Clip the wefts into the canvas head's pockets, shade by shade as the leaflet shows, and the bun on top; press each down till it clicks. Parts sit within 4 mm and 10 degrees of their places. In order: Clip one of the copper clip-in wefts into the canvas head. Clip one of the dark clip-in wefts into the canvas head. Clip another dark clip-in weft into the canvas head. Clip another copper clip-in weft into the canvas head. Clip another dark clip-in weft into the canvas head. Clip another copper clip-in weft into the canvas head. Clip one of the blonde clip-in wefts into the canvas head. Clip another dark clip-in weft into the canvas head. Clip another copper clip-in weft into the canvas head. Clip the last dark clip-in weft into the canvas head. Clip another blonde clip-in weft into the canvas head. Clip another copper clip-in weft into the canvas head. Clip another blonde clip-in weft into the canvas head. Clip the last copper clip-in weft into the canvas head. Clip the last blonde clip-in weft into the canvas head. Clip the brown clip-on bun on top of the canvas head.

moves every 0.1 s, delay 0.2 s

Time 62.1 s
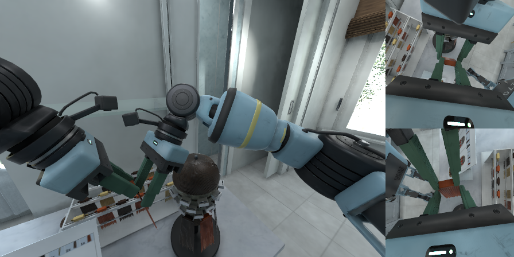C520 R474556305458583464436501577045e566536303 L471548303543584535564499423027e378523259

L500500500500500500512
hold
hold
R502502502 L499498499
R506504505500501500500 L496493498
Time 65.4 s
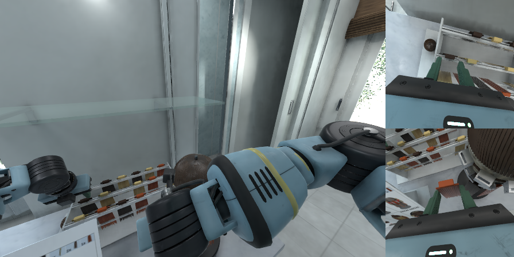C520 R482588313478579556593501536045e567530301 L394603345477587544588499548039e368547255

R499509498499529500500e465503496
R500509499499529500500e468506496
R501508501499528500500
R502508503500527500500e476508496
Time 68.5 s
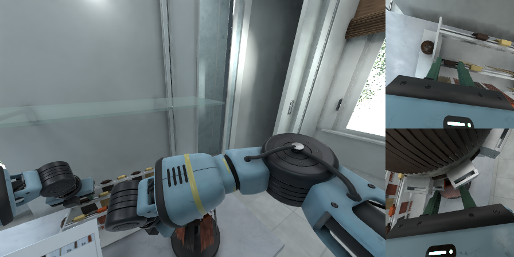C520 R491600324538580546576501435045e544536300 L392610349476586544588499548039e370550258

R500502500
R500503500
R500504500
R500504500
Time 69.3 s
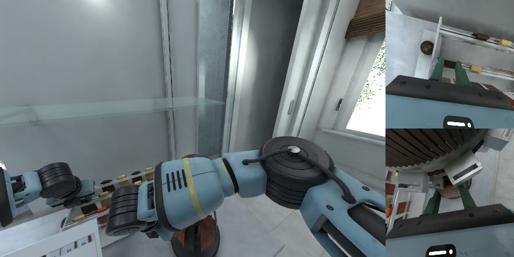C520 R491602324538580546576501435045e543537300 L392610349476586545588499548027e370550258

hold
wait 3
R501499500501500500514
R501499500501500500506
hold
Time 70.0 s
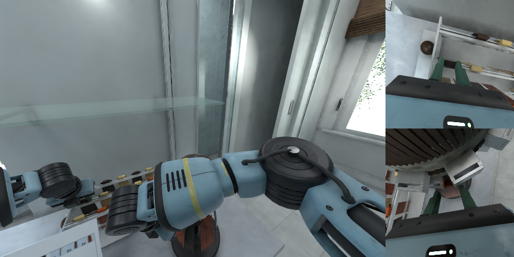C520 R491602324538580546576501435045e544537300 L392610349476586545588499548027e370550258

hold
R499500499
R496499496
R492497491500498500500
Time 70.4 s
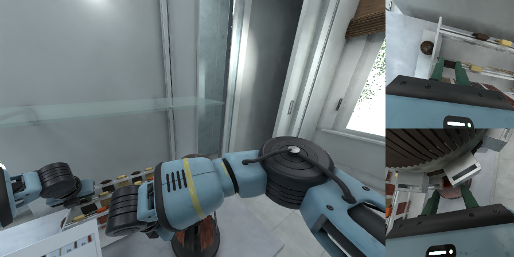C520 R491602324538580547576501435051e544537300 L392610349476586545588499548027e370550258

R487493485499495501500
R485489482499491501500
R486485482499485500500
R488482486500480500504
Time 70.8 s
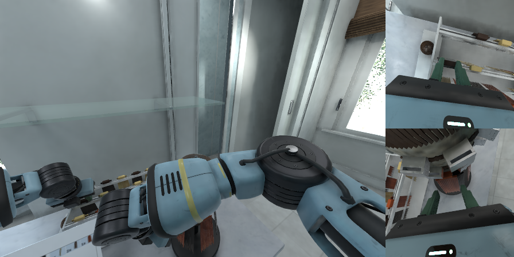C520 R487600320535581548580502439051e542537300 L392610349476586545588499548027e370550258

R491479490500475500500e515481499
R494478494500472500500e522481500
R496478497501471500500e526482500
R497480499502471500500
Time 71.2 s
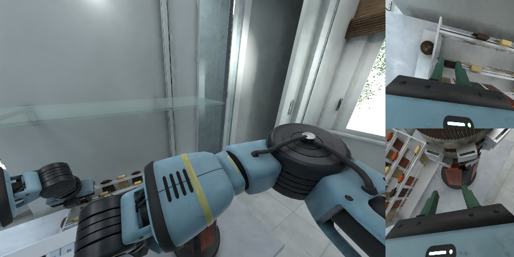C520 R482591314518580557595502468055e544530299 L392610349476586545588499548027e370550258

R498481500502470500500
R499481500502471500500 L500499500
R499482500502471501500 L500494500
R498483500503471501500e537497499 L500487500
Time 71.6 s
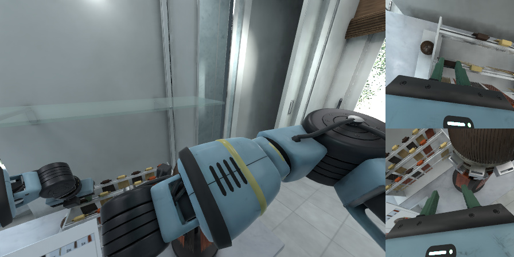C520 R481582313491579561599502513055e557524299 L392610349476586545588499548027e370550257

R498483500503471501500e536497497 L501477501502501501500
R498483499502470501500 L502468502505502503500
R497484499502470501500 L506460501509504505500
R497484498502471502500 L512454500513506506500
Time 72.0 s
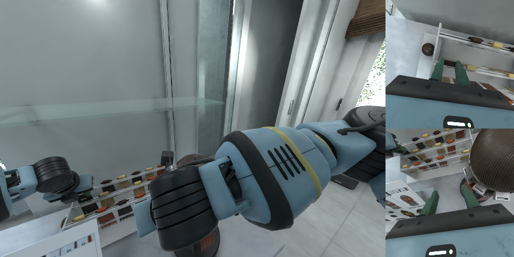C520 R480574313461576553581501558055e576524298 L393601349475584548588499547027e369547256

R497485497501473501500 L518455495514508506500
R497485497500474501500 L525459489513509505500
R497485498500477500500e512503497 L533465483511509504500e495490491
R499486499500480500500 L540470478507510502500
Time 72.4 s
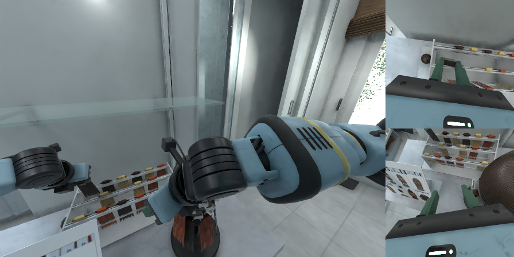C520 R479568312443574536555501584055e585527298 L399584348475572564593499538027e367545252

R500486499500483499500 L545475474501510500500
R500487499500485499500 L548477472496511499500
R500486500500486498500 L550478471493514499500
R502487501500486498500 L549477470491516499500e509478507
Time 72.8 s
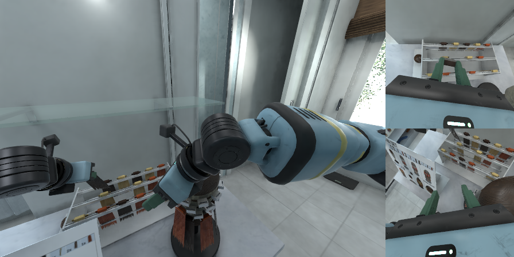C520 R479561311435574517526501597055e590529297 L420570336485567572598499521027e367539250

R502486501500486497500 L547474468490520499500e508478504
R503484502500487497500 L544471467491524500500
R504481503500485496500 L538471468492527500500
R505481502500483496500 L532472470494528501500
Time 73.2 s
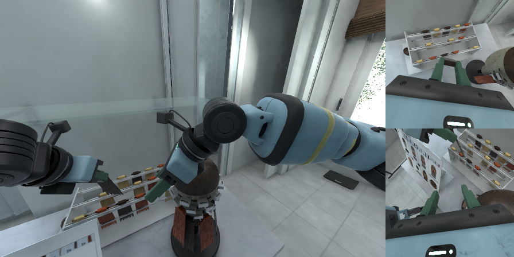C520 R479555312436577505508500600055e589530298 L437560324502575566600499497027e369532252

R504480502500481496500 L528474472497529500500
R504482502500479496500 L526477474498529500500
R502486500501477497500e479496503 L525483477498527500500e502494499
R500491498501476497500 L527488481498524501500e506494506
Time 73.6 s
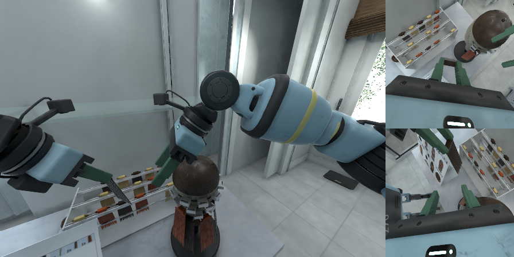C520 R482547313442580488481501598055e583530299 L451549311526579556591500458027e370528251

R498497496501478498500 L527495486497520501500e509497513
R495503494501481499500 L527503490497516501500e511498516
R493509493501485500500 L525508495498512501500e512497516
R492513492500489500500 L520511498498508502500
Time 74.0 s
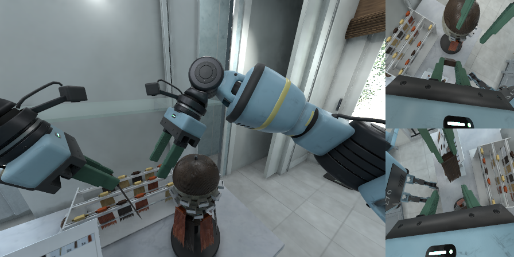C520 R481544311453583469446500584055e572530301 L464545303542581540570500428027e373526255

R493511493500493500500 L513510500
R495508496 L507507501500501500500
L503503501
R499501499 L501501500
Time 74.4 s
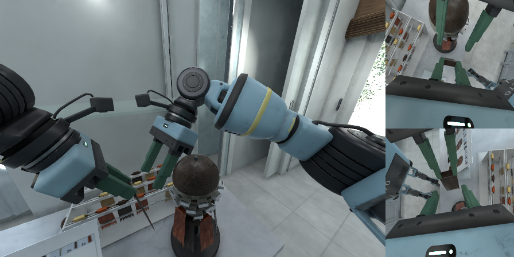C520 R478549309456583464437500578055e568532302 L470549303543583536564500423027e377525259

hold
hold
hold
R497506497
R494511494501500499500
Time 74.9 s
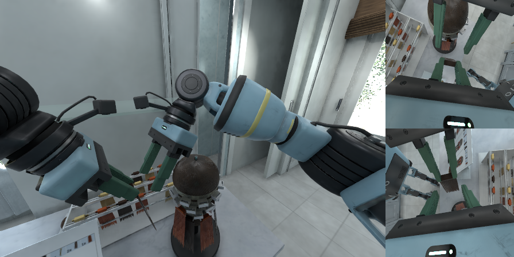C520 R478549308456583464437500578055e568533302 L470550303543583536564500423027e377526260

R493514493
R493513494
R494512496
R495509496
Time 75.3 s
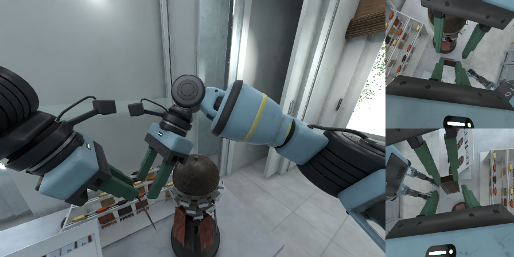C520 R476554306457583465437500578055e567535303 L470550303543583536564500423027e377526260

R497507497
R498504498
R499502499
hold
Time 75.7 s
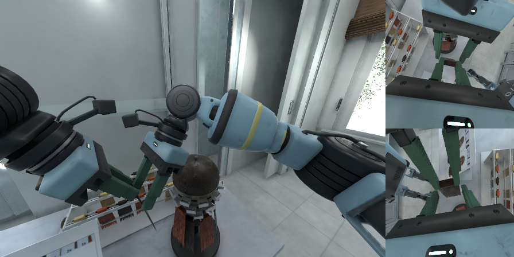C520 R474557305457583465437500578055e566537303 L470550303543583536564500423027e377526260

hold
R500500500500500500478
hold
hold
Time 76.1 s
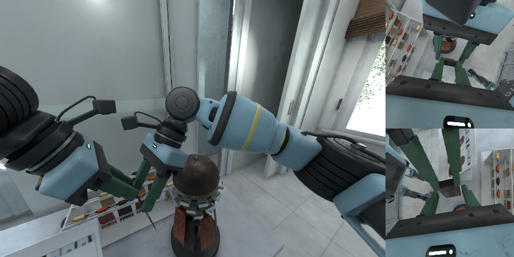C520 R473558304457583465437500578054e566537303 L470550303543583536564500423027e377526260

hold
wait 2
L500500501500500500514
L500500501500500500512
L500500500
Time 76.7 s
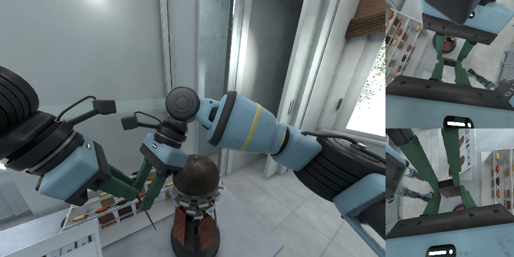C520 R473558305457583465437500578045e566537303 L470550303543583536564500423027e377526260

hold
R502501502 L498497499
R506504505 L496493498
R512508508500503500500 L492490498500498500500
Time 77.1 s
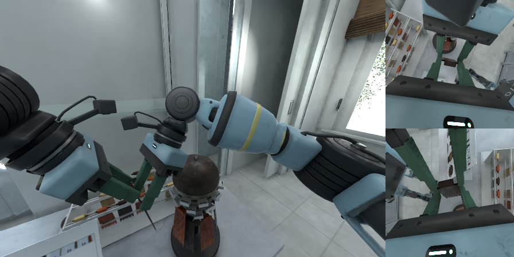C520 R473558304457583465437500578045e566537303 L470550303543583536564500423039e377526260

R518513510500507500500e524503499 L486488501501495500500
R520516508500512500500e529503498 L481490507501491499500
R519517504500517499500 L478494514501487498500
R516516500500521499500 L477503522502485498500
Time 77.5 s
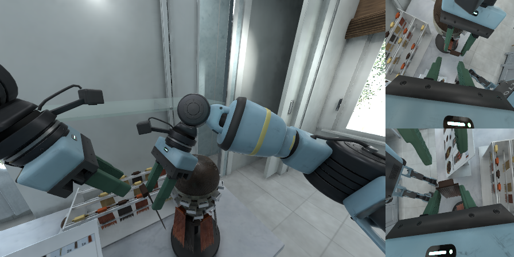C520 R480563308454583470445500584045e576539303 L464544304541582540570500428039e374525256

R511514496500523499500 L478512529503484498500e493505493
R507514494500523499500 L480522534504483498500
R504513494501522500500 L482527538504483498500
R502512496500521500500 L485533541504484498500
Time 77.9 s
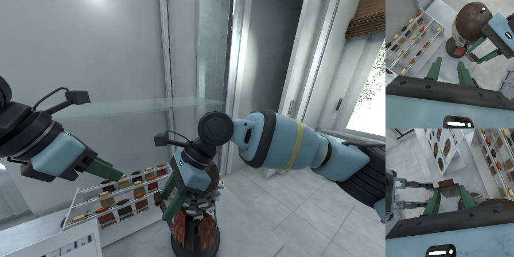C520 R485569307448584484472501596045e586540301 L456547313534580550583500444039e372527254

R501511498500520499500 L487535542505485498500
R500511499500519499500 L487534541505485498500
R501510500500519500500e502489497 L486533540505484498500e505512512
R502511502500519499500 L486531540505483499500
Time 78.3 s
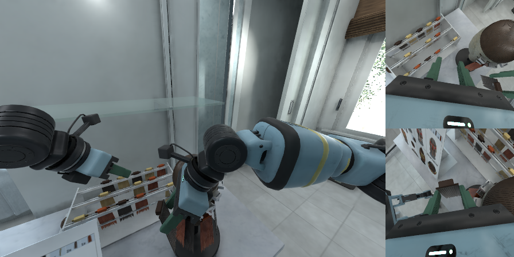C520 R486574306447585502503500600045e591537299 L449562331523575561594499465039e372533257

R503512504500519499500 L486527538504482500500
R504513504499520499500 L486524536503482500500
R507513503499521499500 L487521534502482500500
R509513501500522500500 L488520532500482500500
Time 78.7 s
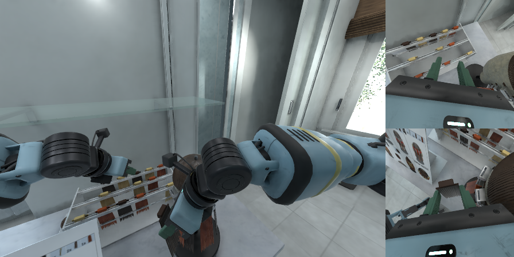C520 R487579307450585517532500595045e591533298 L443574348507572569600499490039e376538264

R512514500500523500500 L489519531499482500500
R515515498500524500500e497495500 L489520532498482500500e525504524
R518516497500526500500e496495500 L490522533497482500500
R519516496501527501500 L491524533497483499500
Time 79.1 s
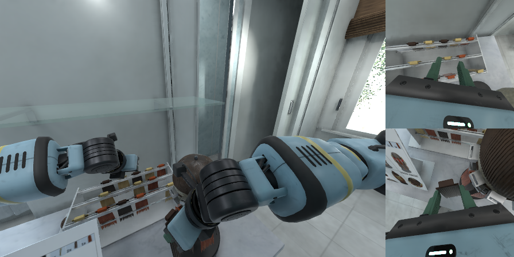C520 R491585307458585532561501579045e590532298 L437583362489572568599499517039e384542273

R520516495502527501500 L491527533498484499500
R520515497503527501500 L491527531498487499500
R519514501503525501500 L491525527499491499500
R515513505503522501500e489503504 L492521522499495500500
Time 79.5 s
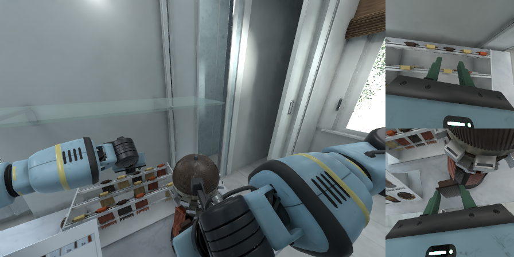C520 R501593306475583550590500544045e586532299 L432595378473576560590499543039e400548285

R512511509503518501500 L494518516500497500500
R508509514503515501500 L496514511
R505507518502511501500 L497508507
R503505516501507500500 L499504504
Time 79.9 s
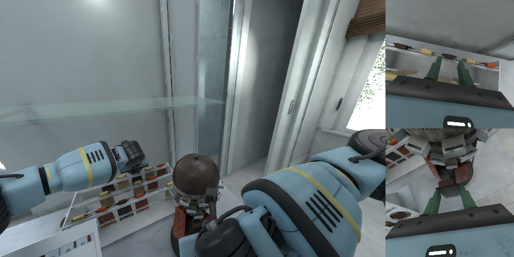C520 R506597308488581558598501520045e583533300 L429602385470576557588499548039e406551288

R502502512501504500500
R500500506
hold
hold
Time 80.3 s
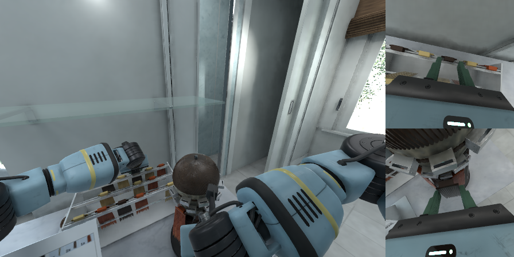C520 R507599314493580560600501510045e582536301 L428603387470576558588499548039e407553289

R500500500
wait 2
R500500502 L499501501
R499500504500500499500 L499503502
R499500505 L499505502
R499500505 L498504503
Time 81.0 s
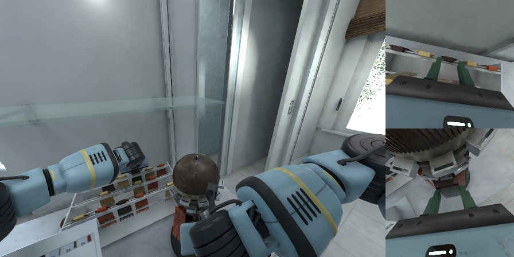C520 R507598315494580560599500510045e582536301 L428604387470576558588499548039e407553289

R500500505 L497504503
R500500505 L498504503e504500502
R500500505 L498504503e504500502
R499500505 L498504503e503500501
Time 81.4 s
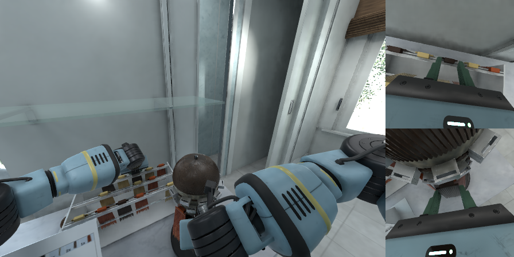C520 R507598317494580560599500510045e582536301 L427606388470576558588499548039e408554289

R499501504 L499505502
R499500503 L499503503500500500500
R500501502 L498504503
R500502501 L498504503
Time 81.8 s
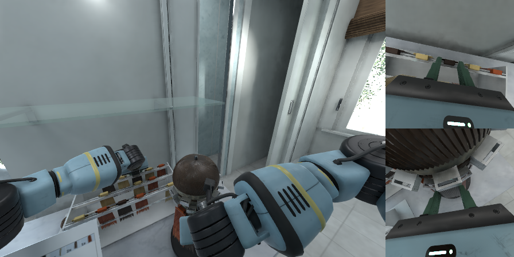C520 R506599320494580560599500510045e583536301 L426608390470576558588499548039e409555290

R500502500 L499503502
R500502500
R500502500 L500500501500500500476
R500502500
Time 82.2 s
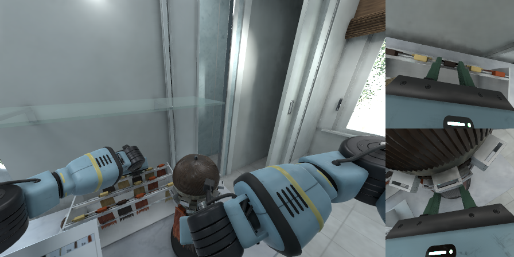C520 R506600320494580560599500510045e582537301 L426610391470576557588499548039e411556290

R500503500 L500500500
R500504500
R500504500
R500504500
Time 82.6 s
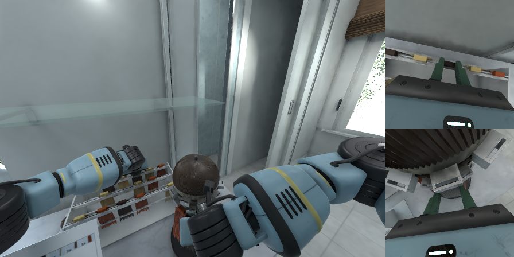C520 R506601320494580560599500510045e582538301 L426610391470576557588499548027e411556290

R500505500
R501506499
R500500500
hold
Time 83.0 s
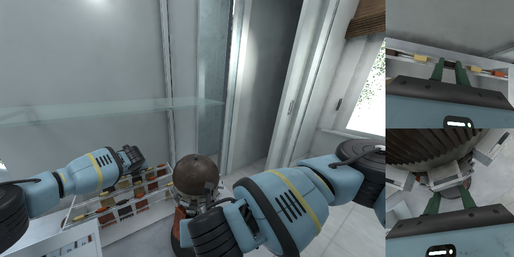C520 R506602320493579561599501510045e582539302 L426609391470576558588499548027e411556290

hold
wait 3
R501499500500500499515
R501499500500500499506
R500500500
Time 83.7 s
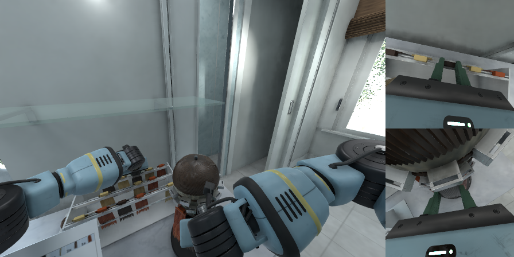C520 R506602320493580560599501510045e582539302 L426609391470576557588499548027e411556290

hold
hold
hold
R500500497 L500497500
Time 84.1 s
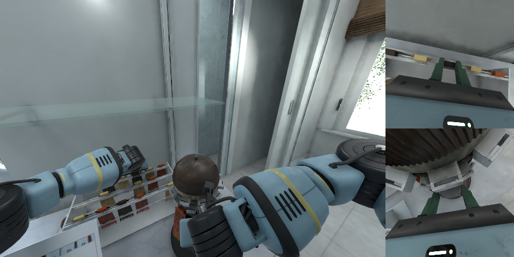C520 R506602320494580560600500510051e582539301 L426610391470576557588499548027e411556290

R501498491 L500491500
R501494484500497500500 L499482500501501501500
R499489478499493500500 L499473500503502502500
R496483476498488500500 L498465498506503503500
R492476479498483500500e510482493 L500459495510505504500
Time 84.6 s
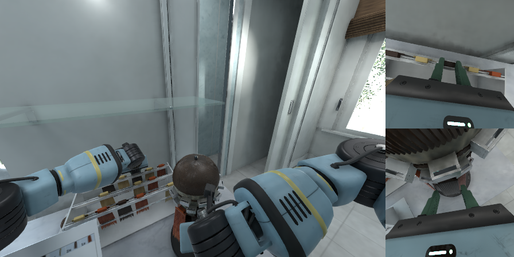C520 R506600315492580560599500513051e583537301 L426604391470575559588499547027e409553289

R488472485498478499503 L501458489512508505500
R484471491498474499500 L504461482512509505500
R483471496499472500500 L508467475510510504500e469484480
R483471499500471500500 L513472468507511503500e471485479
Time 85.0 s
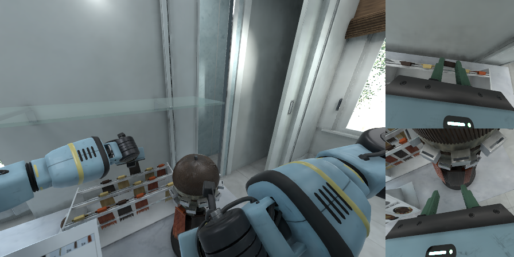C520 R503591307479581554593500536054e587531299 L426589388470565570592499540027e401547285

R484473500500472501500 L518477461504512501500e472488478
R486478500501475501500 L521481456501512500500e475490479
R490482500501477502500 L523484453498512500500
R492483500501480503500 L523483453495513499500
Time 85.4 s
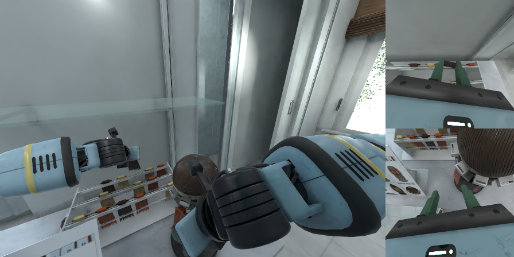C520 R496579306459582541570500571054e594528295 L431576374480555581597499524027e388541276

R495486501501483503500 L523483453494514499500
R497487500501484502500 L522481452493515500500e486485480
R498487500501485502500 L520479453492517501500e487484479
R499486501501485502500 L519477455493518501500e487487479
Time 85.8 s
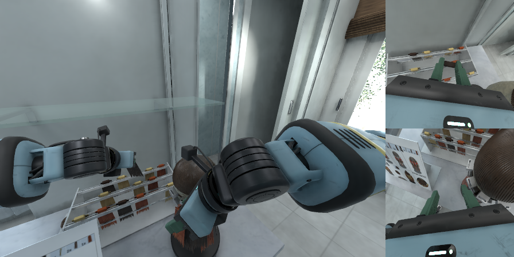C520 R492571306445579526543500590054e599531294 L443567351499559581600499502027e378535265

R499485503501484502500 L516475458494518500500e488489479
R499484504500484501500 L514476462494519501500
R498480505500482501500 L513477465495519501500
R496476506500479501500e491503505 L512478466496519501500
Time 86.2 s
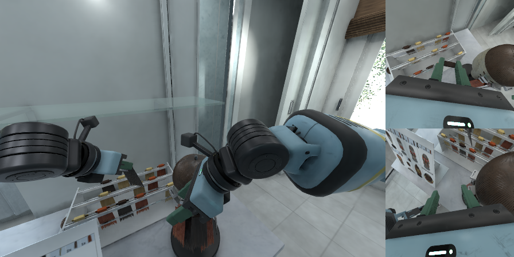C520 R492565307439578515524500597054e601532293 L449558334515565574598499480027e373531258

R494474507500476500500e483501508 L512479468496519501500
R491473508500473500500e472502512 L514481469496519502500
R489476507500472500500e466502513 L516485471496519502500
R487481505500473500500e462501512 L518490474495518502500
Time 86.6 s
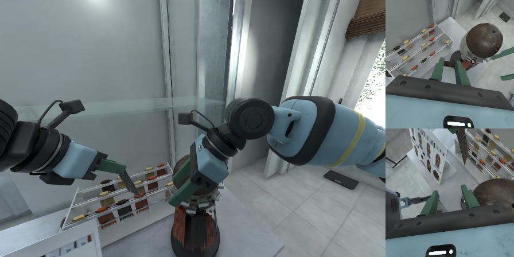C520 R491555309437577495493500600054e597534296 L455548319533570564589500454027e370529251

R485487502500476500500e463498509 L519495478495516503500
R485495499500479500500 L520501482496514503500
R485502496500484501500 L520506487497511503500
R485509494500488501500 L518510492497508503500
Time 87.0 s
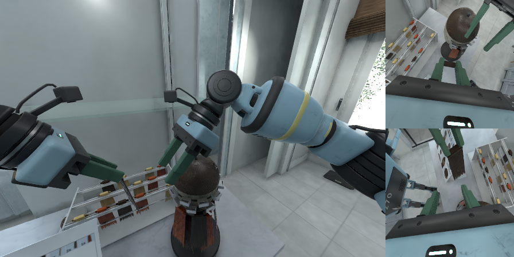C520 R485546311444577470454501589054e581534301 L462544307545575549574500433027e371526251

R488509494500492500500 L514509496498505502500
R492508495 L509507499
R495505497500499500500 L505504500500501500500
L502502500
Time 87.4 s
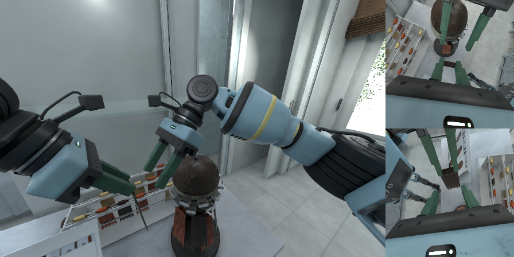C520 R479549309450576459437501578054e571536303 L470548303547579540565500424027e374525256

hold
hold
hold
hold
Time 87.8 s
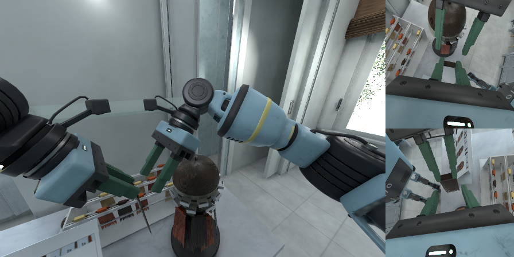C520 R478550308450576459437501577054e570537303 L471549303547579540564500423027e375526257

R497505497501500500500
R494510494
R492512493
R492512493
R493511494
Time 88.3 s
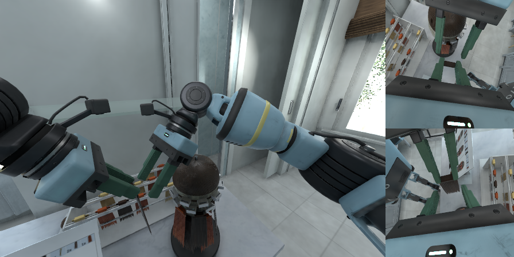C520 R476553307450577459437500577054e570539303 L471549303547579540564500423027e375526257

R495508496
R496506497
R497504497
hold
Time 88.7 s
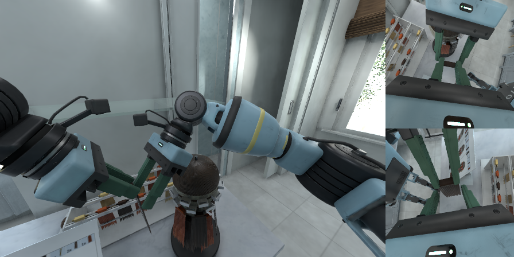C520 R474557305451577459437500577054e569541304 L471549303547579540564500423027e375526257

hold
R500500501500501499479
hold
R500500500500500500500
